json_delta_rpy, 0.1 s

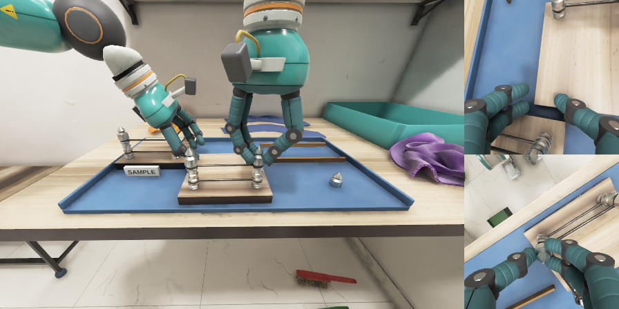R 404 -47 93, 1 -1 -100, 50 87 0, 8, tips 0 -14 146, 12 11 147, -12 11 147. L 515 80 50, 25 -43 -87, -97 -7 -25, 28, tips 0 23 145, 12 -22 147, -12 -22 147. Base. Head -1 28. Camera 192 -1 201, 89 -1 -46, -1 -100 0

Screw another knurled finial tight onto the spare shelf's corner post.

{"right": {"position": {"x": 0.4, "y": 0.2, "z": -0.1}, "rotation": {"roll": 0.0, "pitch": 0.1, "yaw": -12.0}, "grip": 0.00, "thumb": {"thumb_x": 0.0, "thumb_y": 1.0, "thumb_z": 0.0}}, "left": {"grip": 0.25}}
